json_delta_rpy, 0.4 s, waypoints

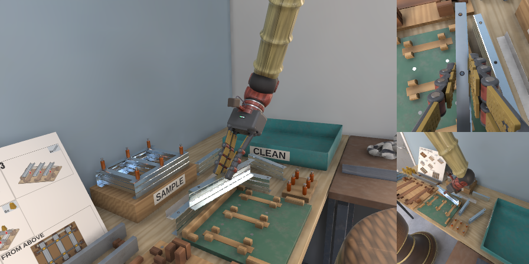R 365 -419 115, 35 54 -76, 84 -55 0, 18. Base. Camera 271 232 431, 23 -93 -30, -97 -22 -7

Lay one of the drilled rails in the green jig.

{"arm": {"position": {"x": 16.0, "y": 12.7, "z": -17.8}, "rotation": {"roll": -0.2, "pitch": 0.0, "yaw": 10.6}, "grip": 0.00}}
